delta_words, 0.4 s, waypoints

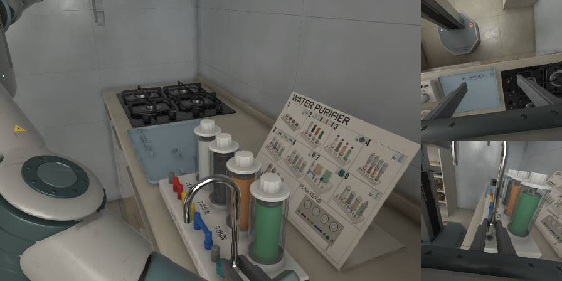R 37 425 426, -33 27 90, 94 0 35, 21. L -402 80 1260, 0 100 0, -37 0 93, 128. Base. Camera 532, 0 40 91, 100 1 0

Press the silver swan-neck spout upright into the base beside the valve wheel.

R down 13 tipaway 0 close 20 L right 0 B500500500
